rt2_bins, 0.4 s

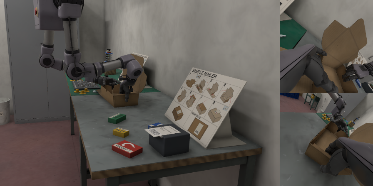R 370 -119 50, 3 1 -100, 0 100 1, 31, tips 15 24 124, 23 70 125, 5 70 126, -11 39 65, -27 38 60. L 380 113 92, -4 -99 -17, -99 2 11, 71, tips 15 12 123, 26 -105 125, 5 -44 74, -11 -40 66, -27 -38 59. Base. Camera -215 -1432 420, 45 86 -23, 89 -46 3

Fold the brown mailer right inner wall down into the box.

0 128 128 128 128 128 128 170 128 128 128 128 128 128 128 128 128 128 129 128 128 128 128 128 127 115 128 128 128 66 128 128 128 128 128 128 128 128 128 128 128 128 128 128 128 128 128 128
